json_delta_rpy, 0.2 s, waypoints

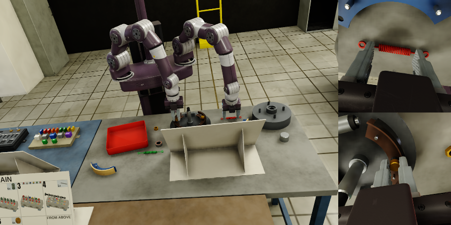R 338 36 958, 0 0 -100, -30 -95 0, 17. L 345 347 881, -25 7 -97, -30 -96 0, 65. Base. Camera 1500 -162 1773, -83 12 -55, 23 96 -15

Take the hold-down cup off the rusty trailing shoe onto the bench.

{"right": {"position": {"x": 0.2, "y": 0.8, "z": 15.1}, "rotation": {"roll": 0.1, "pitch": -0.1, "yaw": 0.0}, "grip": 0.00}, "left": {"position": {"x": 1.2, "y": -2.9, "z": 15.4}}, "base": {"forward": 0.0, "left": -0.1, "turn_left": 0.0}}
